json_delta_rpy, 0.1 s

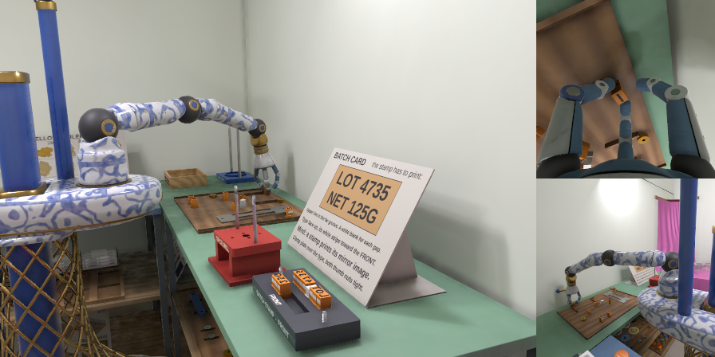R 685 297 39, 18 3 -98, 64 -76 9, 35, tips 0 -26 147, 22 13 147, -21 12 146. Base. Camera 100 -1450 422, 31 93 -18, 95 -32 -3

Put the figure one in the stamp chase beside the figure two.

{"arm": {"grip": 0.22, "thumb": {"thumb_x": 0.0, "thumb_y": 2.3, "thumb_z": 0.1}, "index": {"index_x": -2.1, "index_y": -1.0, "index_z": 0.1}, "middle": {"middle_x": 2.8, "middle_y": -1.3, "middle_z": -0.5}}}
